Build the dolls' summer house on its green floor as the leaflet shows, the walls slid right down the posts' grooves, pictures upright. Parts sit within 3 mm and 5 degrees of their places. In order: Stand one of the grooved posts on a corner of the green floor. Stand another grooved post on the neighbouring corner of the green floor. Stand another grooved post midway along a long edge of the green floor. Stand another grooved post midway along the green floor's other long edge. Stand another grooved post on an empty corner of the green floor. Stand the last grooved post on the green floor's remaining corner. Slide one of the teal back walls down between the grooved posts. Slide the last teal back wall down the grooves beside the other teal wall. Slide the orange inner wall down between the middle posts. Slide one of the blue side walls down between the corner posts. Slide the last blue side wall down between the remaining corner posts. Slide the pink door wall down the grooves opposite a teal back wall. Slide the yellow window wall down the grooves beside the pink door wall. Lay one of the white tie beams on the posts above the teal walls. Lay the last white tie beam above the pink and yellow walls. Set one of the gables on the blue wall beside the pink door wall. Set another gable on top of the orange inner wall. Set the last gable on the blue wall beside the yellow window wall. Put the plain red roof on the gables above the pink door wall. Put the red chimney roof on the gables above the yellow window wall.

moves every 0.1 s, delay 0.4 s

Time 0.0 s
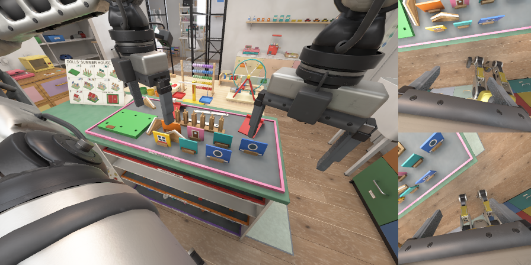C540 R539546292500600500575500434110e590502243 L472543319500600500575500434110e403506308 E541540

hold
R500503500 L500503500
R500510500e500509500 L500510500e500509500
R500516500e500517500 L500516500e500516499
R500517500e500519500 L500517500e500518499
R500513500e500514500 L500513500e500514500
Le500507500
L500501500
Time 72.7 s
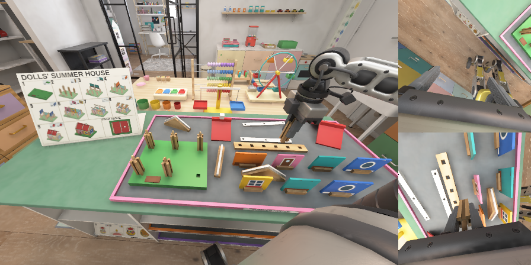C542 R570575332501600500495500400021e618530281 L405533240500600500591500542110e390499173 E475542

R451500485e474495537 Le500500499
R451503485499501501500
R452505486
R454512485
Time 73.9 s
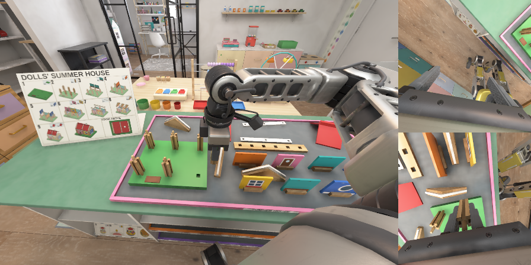C542 R507583312501600499494499400021e576531323 L405534240500600500591500542110e390499173 E475542

hold
hold
hold
R501505500500501500500
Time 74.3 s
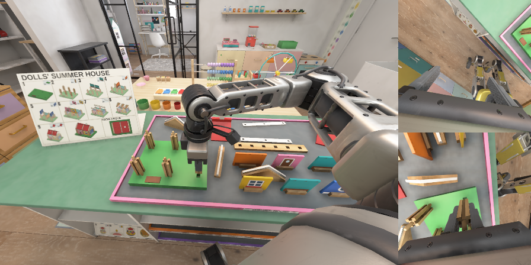C542 R499589310501600499494499400021e569533326 L405533240500600500591500542110e390499173 E475542

R501509500
R500509500
R500508500
R500507500
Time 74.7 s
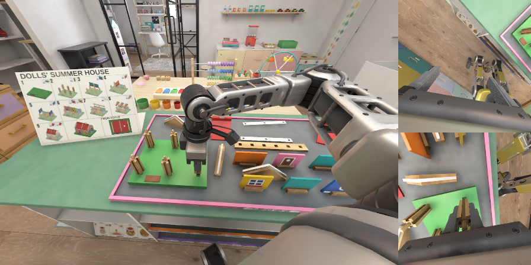C542 R499589310500600500494500400021e569533326 L405532240500600500591500542110e391498173 E475542

R500505500
R500505500
R500505500
hold
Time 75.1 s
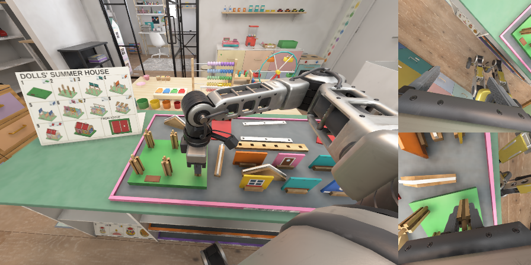C542 R499593310500600499493500400021e569535326 L405532240500600500591500542110e391498173 E475542

hold
R500501500500500500515
hold
hold
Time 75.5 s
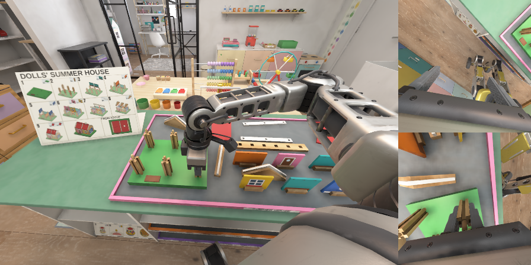C542 R499595310500600500493500400021e569536326 L405532240500600500591500542110e391498173 E475542

hold
R500498500
R500491500
R500483500
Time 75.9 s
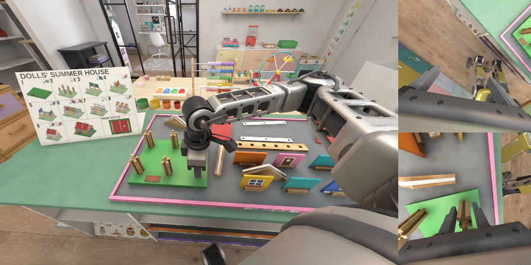C542 R499595310500600500493500400036e569536326 L405532240500600500591500542110e391498173 E475542

R500474500
R500467500
R500467500
R500470500
R500477500
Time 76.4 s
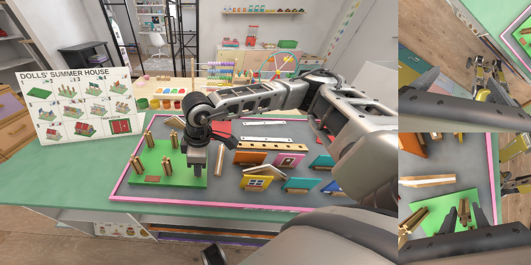C542 R499591310500600500493500400036e569534326 L405532240500600500591500542110e391498173 E475542

R500484500
R500492500
hold
hold
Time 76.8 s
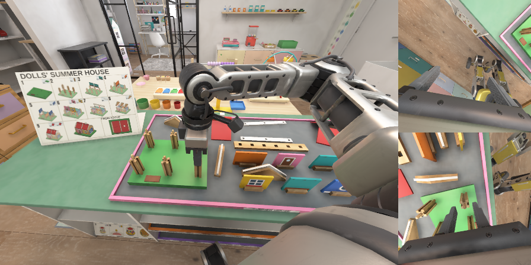C542 R499576310500600500493500400036e569527326 L405532240500600500591500542110e391498173 E475542

B500500499
B500500489
B500500472
B500500457
L501500501 B500500451
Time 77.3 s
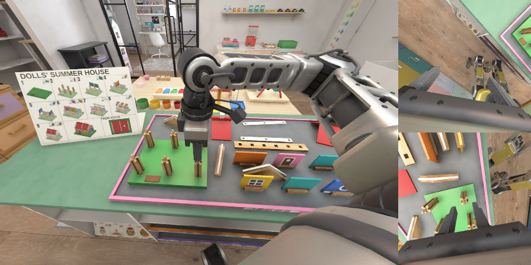C542 R499573310500600500493500400036e569526326 L405532240500600500591500542110e391498173 E475542

R501500500 B500500456
B500500471
hold
R498500500 L499500499
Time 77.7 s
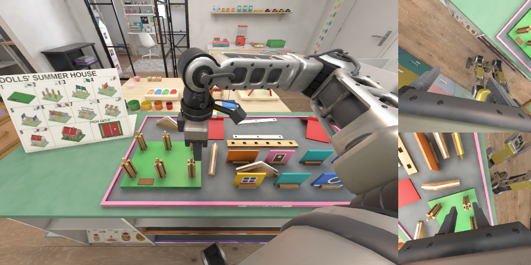C542 R499573310500600500493500400036e571526324 L405532240500600500591500542110e390498175 E475542

hold
R500500500
hold
hold
